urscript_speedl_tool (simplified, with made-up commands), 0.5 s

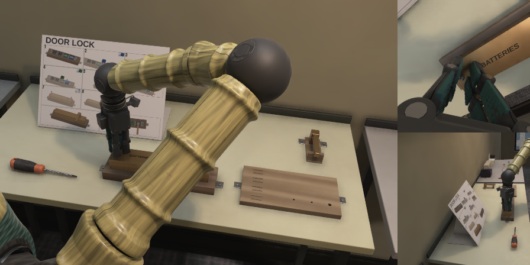R -192 823 968, 2 100 2, 53 0 -85, 16. Base. Camera 910, 3 62 79, 100 -5 0

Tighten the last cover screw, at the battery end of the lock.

speedl(in_tool([-0.010, -0.018, 0.000, 0.05, 0.00, -2.00]), a=5)
rq_move(220)
set_base([0.000, 0.000, 0.000])
